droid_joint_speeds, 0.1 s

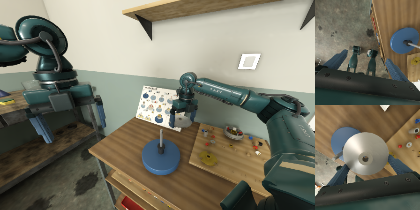R joints 104 71 -89 102 -82 102 37, 426 -374 214, 1 2 -100, -9 -100 -2, 109. L joints 122 17 -93 87 -59 98 -108, 416 23 333, 0 0 -100, 0 -100 0, 110. Torso joints 311. Base. Head -30 25. Camera 109 -46 512, 79 -45 -42, -50 -87 0

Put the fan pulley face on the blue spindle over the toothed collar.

[-0.06, -0.21, 0.04, 0.12, 0.06, -0.08, 0.33, 0.06, 0.00, 0.01, 0.00, 0.00, 0.00, 0.00, -0.01, 0.00, 0.000, 0.000, 0.000, 0.00, 0.00, 0.00]
